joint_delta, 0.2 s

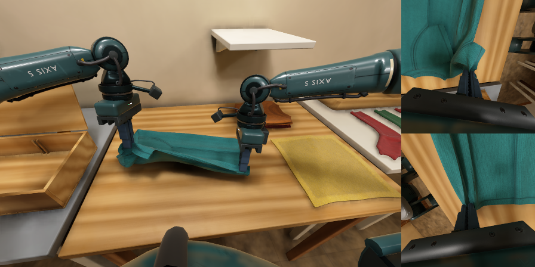R joints 116 42 -120 111 -58 78 -18, 365 -166 840, -29 8 -95, 92 -25 -30, 3. L joints 102 32 -92 92 -70 103 -41, 435 138 904, -22 6 -97, -95 22 23, 3. Torso joints 249. Base. Head -8 40. Camera 113 -12 1186, 76 -11 -64, -14 -99 0

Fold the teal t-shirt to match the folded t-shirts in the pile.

R486492502467522520475502 L517453461427516511406502 T501 B500500500 E500501
